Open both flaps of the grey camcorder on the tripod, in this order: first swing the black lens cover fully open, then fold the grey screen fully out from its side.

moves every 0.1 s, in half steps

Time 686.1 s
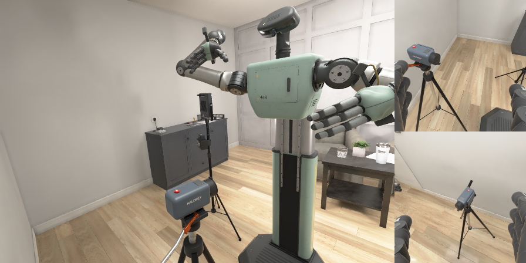C512 R511473451476554419405505531126t500425645i523574647m500574647r477574647e483465556 L577526373421539548553504584126t500576645i523426647m500426647r477426647e693525378

R502498504 L500498503
Ri500503499r500503499
Ri500511495r500511495
Ri500517491r500517491
R501500501i500519489r500519489
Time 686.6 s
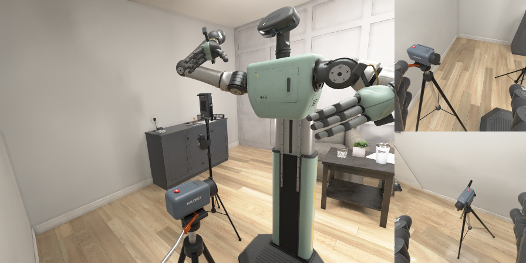C512 R511473451476554419405505531126t500425645i523583643m500574647r477583643e483465556 L577526373421539548553504584126t500576645i523426647m500426647r477426647e693525377

Ri500516489r500516489
Ri500512491r500512491
Ri500508493r500508493
Ri500505496r500505496
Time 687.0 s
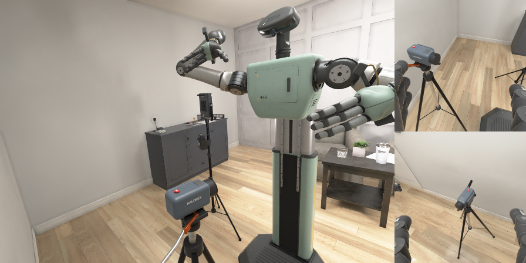C512 R511473451476554419405505531126t500424645i523600631m500574647r477600631e483465556 L577526373421539548553504585126t500576645i523426647m500426647r477426647e693525377

hold
R500500497498504496500t500504500m500496500
R498504490497510489500t500507500m500493500e504488493
R498508479498518479500t500510500m500491500e507474490
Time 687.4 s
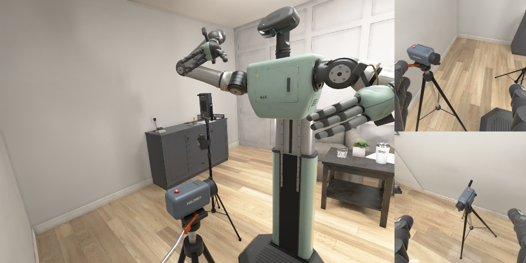C512 R511473450476554420407509534124t500428645i523603629m500569647r477603629e483464555 L577526373421539548553504585126t500576645i523426647m500426647r477426647e693525377

R498512470497524472500t500511500m500490500e508468483
R498516465495528468500t500509500m500490500e509464479
R498518465494530466500t500508499m500489499e512462479
R499518466494530466500t500506499m500489499e514460477
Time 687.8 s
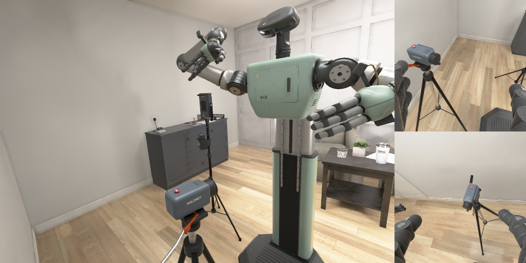C512 R510477442473558423420531551099t500440645i523603629m500557647r477603629e485456551 L577526373421539548553504585126t500576645i523426647m500426647r477426647e693525377

R499518469494530466500t500506500m500489500e518460476
R499520469492532468500t500507500m500490500e518460476
R499522469492532468500t500508500m500489500e516462471
R501522470494532469500t500509500m500489500e516464469
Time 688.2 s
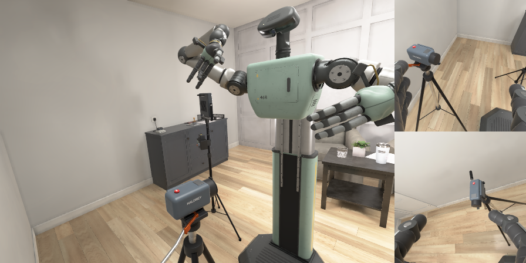C512 R509481434470561426444551565079t500447645i523603629m500544646r477603629e488447546 L577526373421539548553504585126t500576645i523426647m500426647r477426647e693525378

R501524470492532468500t500509500m500488500e516466466
R501524470491532469500t500509500m500488500e512474459
R502524472492534470500t500509500m500488500
R502526472492534470500t500508500m500488500
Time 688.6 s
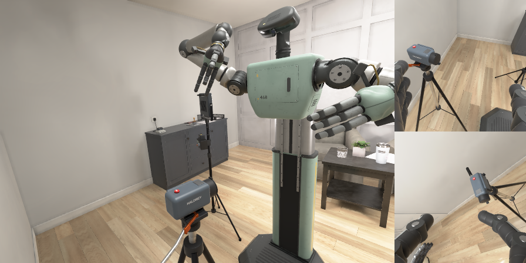C512 R509487427467564431474565572056t500456645i523603629m500530647r477603629e491441537 L577526373421539548553504585126t500576645i523426647m500426647r477426647e693525378

R502526472489532471500t500509500m500489500
R502528474489532471500t500510500m500495500
R504528476491534472500t500511500m500496500e517478456
R504528476491536472500t500512499e525472457 L502498504
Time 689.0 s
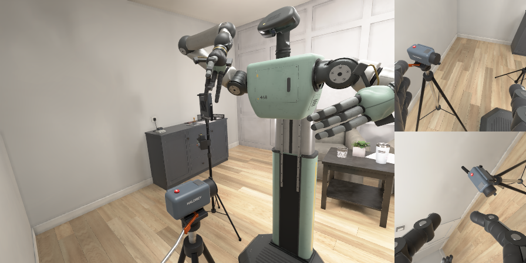C512 R510494420465567434507572569036t500466645i523603629m500520647r477603629e493438526 L577526372421539548553504585126t500576645i523426647m500426647r477426647e693525378

R505528474491536472500t500512499e517482453
R505530474490534473500t500504499i500499501m500494498r500499501
R504530476490534473500t500510497i500495504m500483494r500495504
R502532477490536473500t500502500i500499500m500501500r500499500
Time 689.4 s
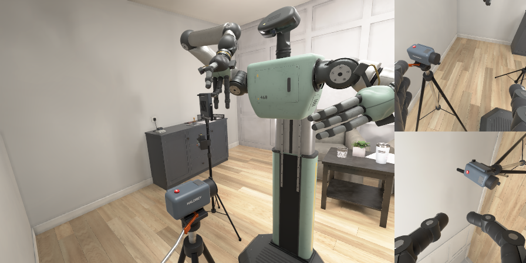C512 R511500414462570439539572558019t500476644i523601630m500513644r477601630e495436516 L577526372421539548553504585126t500576645i523426647m500426647r477426647e693525378

R502534477488536475500t500500501i500501499m500504501r500501499e513498449
R505534477488536475500t500501501m500509503e524486454
R507532479488536475500e524488454
R508534480488538475500e515502450
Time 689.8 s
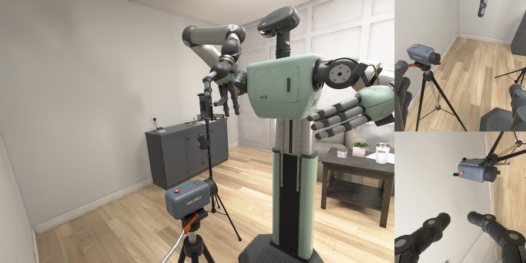C512 R511508408460572443566566537022t500478645i523602629m500518646r477602629e499434506 L577526372421539548553504585126t500576645i523426647m500426647r477426647e693525378

R507536481487536476500e509514447
R502536480488536478500e509516447
R504538482488538478500e509516447
R507540481485538478500e512516447
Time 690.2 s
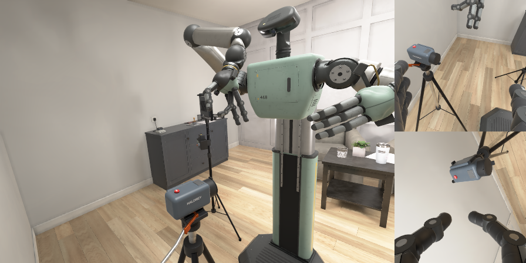C512 R512516403458574448583555511021t500479645i523602629m500518646r477602629e501437495 L577526372421539548553504585126t500576645i523426647m500426647r477426647e693525378

R510540481485538478500e523506453
R510540484487538479500e529502456
R508542486487538479500e520514453
R507546487485538481500e512526450
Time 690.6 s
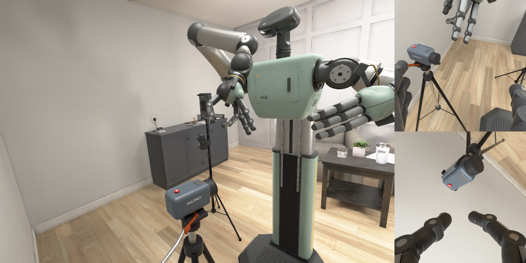C512 R514526399455576453589540481021t500479645i523602629m500518646r477602629e506439485 L577526373421539548553504585126t500576645i523426647m500426647r477426647e693525378

R507546487485538481500e510530452
R508550489485540481500e510532452
R510550490484540482500e524520454
R510552493486538483500e530516457
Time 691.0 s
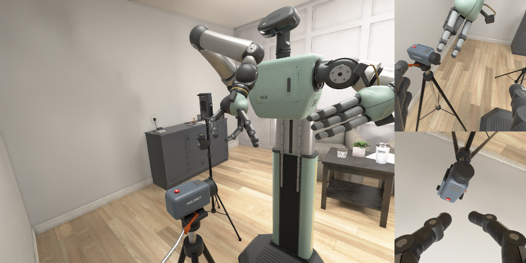C512 R516536396453578458584524451021t500479645i523602629m500518646r477602629e509444475 L577526372421539548553504585126t500576645i523426647m500426647r477426647e693525378

R513556495486540483500e520528456
R513560498484540482500e510542455
R511566503483540483500e506546456
R509562508486534486500
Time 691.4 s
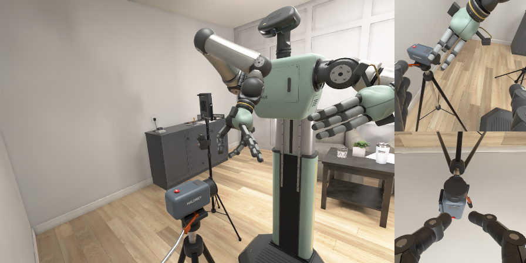C512 R518550394451579463567507427021t500479645i523602629m500518646r477602629e513451465 L577526372421539548553504585126t500576645i523426647m500426647r477426647e693525378

R509550511490526490500
R507530510493516493500
hold
hold
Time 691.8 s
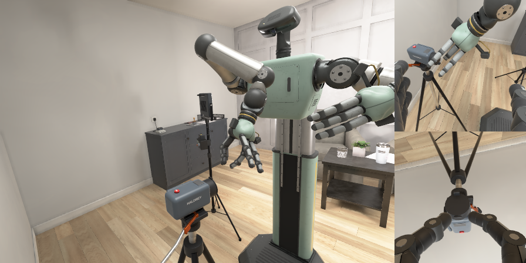C512 R520558396451580465557500418021t500479645i523602629m500518646r477602629e513457461 L577526372421539548553504585126t500576645i523426647m500426647r477426647e693525378

hold
hold
hold
hold
R500496506
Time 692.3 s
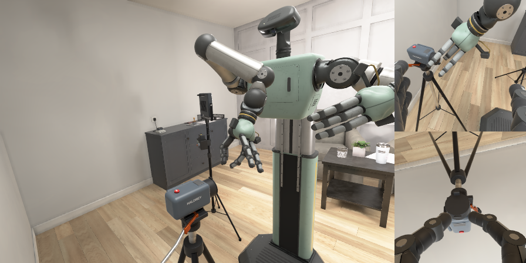C512 R519557396451580465558500418021t500479645i523602629m500518646r477602629e513457462 L577526372421539548553504585126t500576645i523426647m500426647r477426647e693525378

hold
hold
hold
R490518499t500501500m500498500
R483538495t500504500m500496500
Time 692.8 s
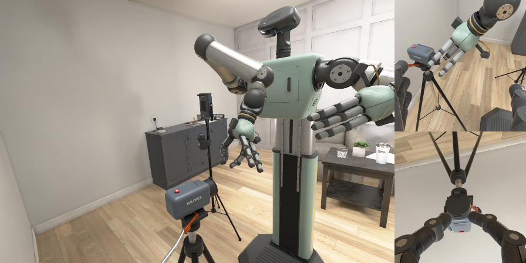C512 R519559396451580465558500418021t500480644i523602629m500518646r477602629e512458461 L577526373421539548553504585126t500576645i523426647m500426647r477426647e693525378

R477558492m500495500
R473572491499498501500t500504500m500495500e493550482
R476574493t500504500m500495500e495550482
R484564496500498500500t500504500m500495500e498542484
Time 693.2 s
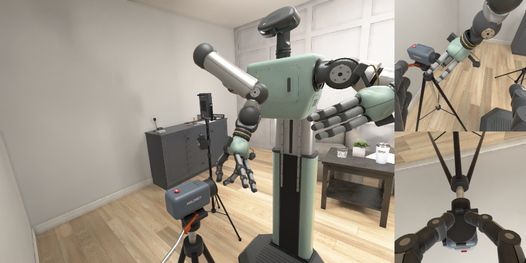C512 R513573393451580465558500419011t500484644i523602629m500512646r477602629e510467458 L577526372421539548553504585126t500576645i523426647m500426647r477426647e693525378

R487552496t500504500m500495500
R484540493t500504500m500495500
R481526490t500504500m500495500
R480514489t500504500m500496500e487524502
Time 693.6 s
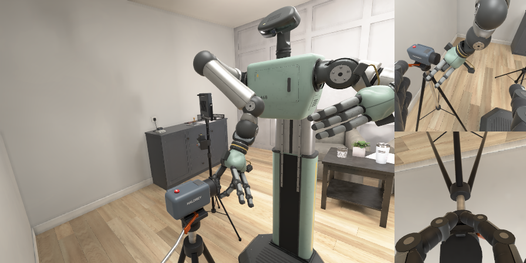C512 R510583391451580465558500419001t500488644i523602629m500507647r477602629e510474456 L577526372421539548553504585126t500576645i523426647m500426647r477426647e693525378

R481504488t500504501e480528506
R484498490t500504501e482522507
R490492496t500501500m500498499
R497488500t500507496i500498502m500488494r500498502
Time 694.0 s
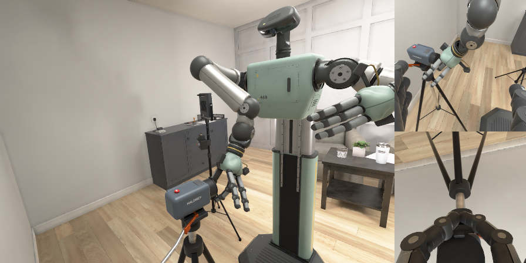C512 R506583389451580465558500419000t500491646i523602629m500506647r477602629e506478458 L577526372421539548553504585126t500576645i523426647m500426647r477426647e693525378

R502486504t500504498i500494505m500493497r500494505
R504488507i500494505m500493498r500494505
R509488508i500494505r500494505
R513488510500500500500i500494505r500494505
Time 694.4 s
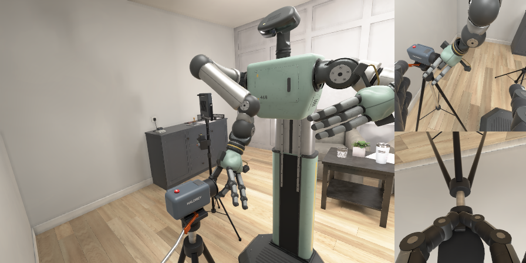C512 R507581389451580465559500419000t500490645i523597634m500504647r477597634e506476458 L577526373421539548553504585126t500576645i523426647m500426647r477426647e693525378

R517486514t500504498
R519484515501500499500t500508496i500498501m500489494r500499501
R520482517t500517491i500501499m500475485r500501499
R522478518501500499500t500526485i500499501m500464474
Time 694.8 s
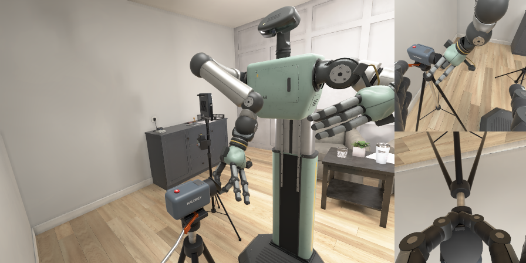C512 R511579392452581465559500419000t500490645i523593637m500503646r477594636e506474458 L577526372421539548553504585126t500576645i523426647m500426647r477426647e693525378

R520472517501500499500t500526485i500494504m500464474r500498502e506478503
R519468515503500497500i500494504m500466474r500498501e513462504
R517464514r500498501
R514460511501500499500i500496502r500497502
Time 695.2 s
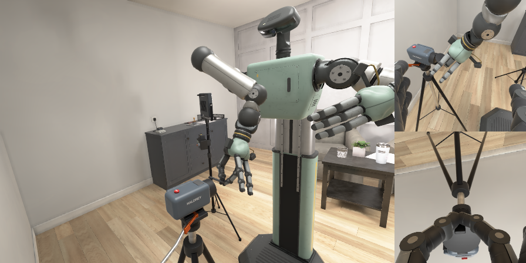C512 R516573395453582466559500419000t500491645i523588640m500502646r477590639e508468459 L577526373421539548553504585126t500576645i523426647m500426647r477426647e693525378

R507458507501500496500i500496502r500495503
R502458504i500496502r500495503
R497462503501500499500i500495502
R497466500503500497500r500497502
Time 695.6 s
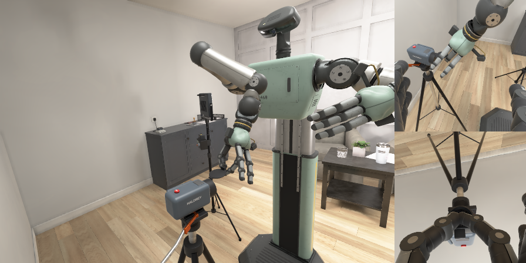C512 R516564396455583467559500419000t500492645i523583643m500503646r477585642e507463463 L577526372421539548553504585126t500576645i523426647m500426647r477426647e693525378

R496468499i500495502r500497501
R493472499501500499500r500498501
R491478497e503486506
R491480497r500498501
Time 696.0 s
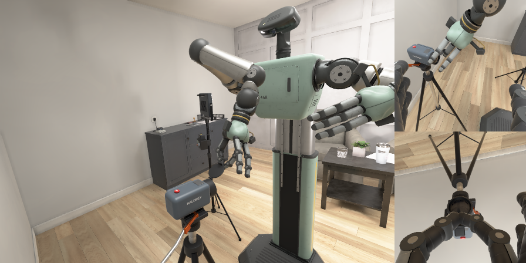C512 R515559395456584468559500419000t500492645i523579645m500503646r477583643e507459465 L577526373421539548553504585126t500576645i523426647m500426647r477426647e693525378

R493484499501500499500t500519489i500493503m500473481r500494503
R496490499t500512493m500481488r500493503
R497494500t500506497i500493503m500491495r500493503
Ri500497501r500497501
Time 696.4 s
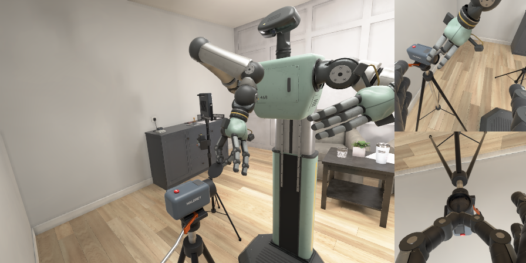C512 R514557394457585469559500419000t500491644i523572647m500503646r477576646e507458466 L577526373421539548553504585126t500576645i523426647m500426647r477426647e693525378

Rt500516491i500506498m500476485r500502499
Rt500524485i500508497m500465474r500504498
R502496504t500523486m500466475
R512492514497502500500t500506496i500509496m500484490r500508496
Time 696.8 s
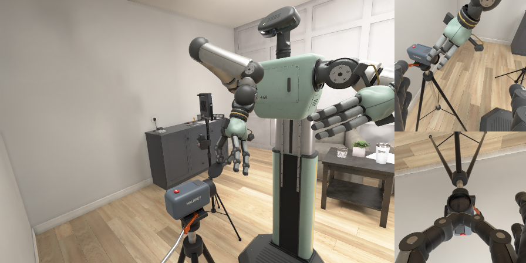C512 R514557394457585469559500419000t500492644i523578645m500503646r477578645e507458466 L577526373421539548553504585126t500576645i523426647m500426647r477426647e693525378

R522486524496504496500t500472505i500516490m500525504r500514492
R518474531488514486500t500455503i500518488m500554502r500514492
R502462532481526476500t500450501i500513491r500513491
R487462531478532471500t500463497i500511491m500539497r500513490
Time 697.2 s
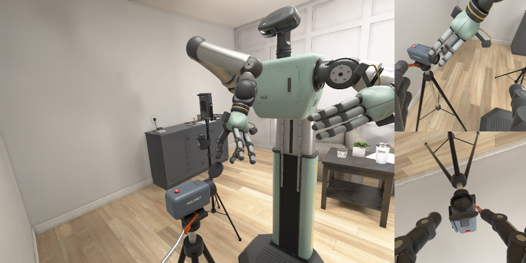C512 R517551399461586466550488414069t500457648i523596635m500544650r477593637e502456472 L577526372421539548553504585126t500576645i523426647m500426647r477426647e693525378

R475470529478534465500i500506495
R468478525479536464500i500505496e441512573
R462482519481536465500i500502499e445516572
R461484515482534466500e449524570
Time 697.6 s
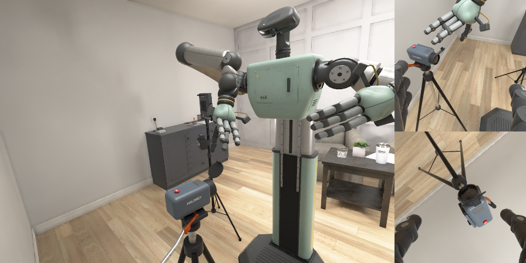C512 R511546404474588460520465409106t500438645i523603629m500561647r477602629e489458488 L577526373421539548553504585126t500576645i523426647m500426647r477426647e693525378

R458488512482534464500e452532570
R453492508485534464500
R448492503486534462500
R445498497489536462500
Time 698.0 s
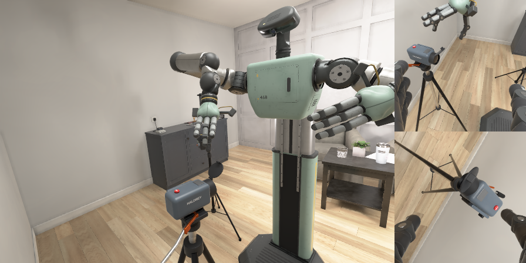C512 R501545405487589455485454413107t500437645i523602629m500562647r477602629e480465502 L577526373421539548553504585126t500576645i523426647m500426647r477426647e693525378

R440502490489536462500
R440506484489534462500
R439510480492534462500
R437516476494534461500e490536504
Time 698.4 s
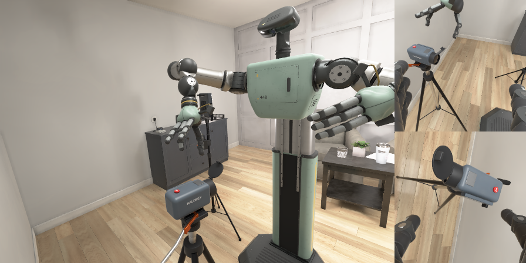C512 R488546401500587451450458424107t500437645i523602629m500562647r477602629e475474509 L577526373421539548553504585126t500576645i523426647m500426647r477426647e693525378

R440524473496534460500
R447540469498534459500
R460554464498532462500
R478558471499524469500
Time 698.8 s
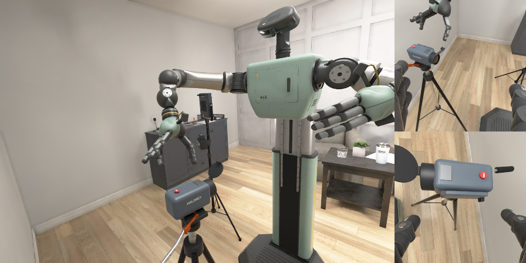C512 R477555394514584448423476441107t500437645i523602629m500562647r477602629e474484506 L577526373421539548553504585126t500576645i523426647m500426647r477426647e693525378

R494548480500516480500
R501526493500510492500
hold
R503498503
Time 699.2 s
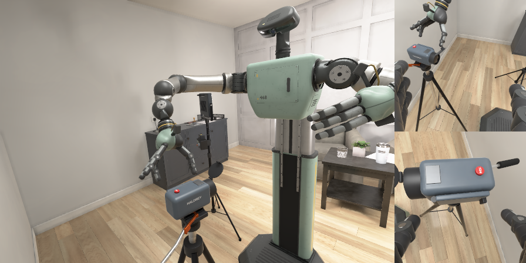C512 R476561391517583447416484447107t500437645i523602629m500562647r477602629e474489504 L577526372421539548553504585126t500576645i523426647m500426647r477426647e693525378

hold
R500502500
R500516494500498500500
R501530490499496499500
